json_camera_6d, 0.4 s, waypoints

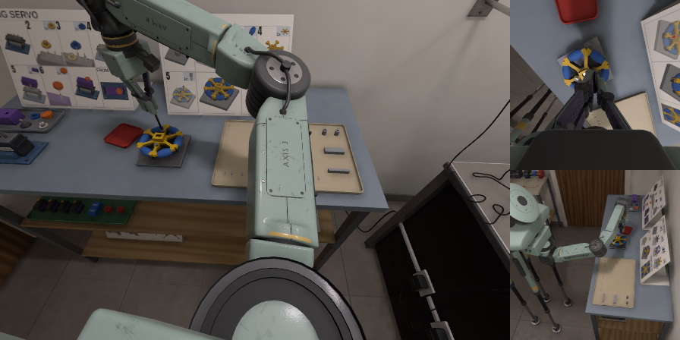R -275 -170 571, 0 62 78, 50 -68 54, 4. Base. Camera 489, 0 -62 -79
{"arm": {"position": [-0.275, -0.170, 0.571], "rotation": [-0.867, -0.391, 0.309, 0.498, -0.680, 0.538], "gripper": 0.004}, "base": [0.000, 0.000, 0.000]}

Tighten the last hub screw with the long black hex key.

{"arm": {"position": [-0.276, -0.168, 0.574], "rotation": [-0.854, -0.408, 0.322, 0.520, -0.670, 0.530], "gripper": 0.000}, "base": [0.000, 0.000, 0.000]}
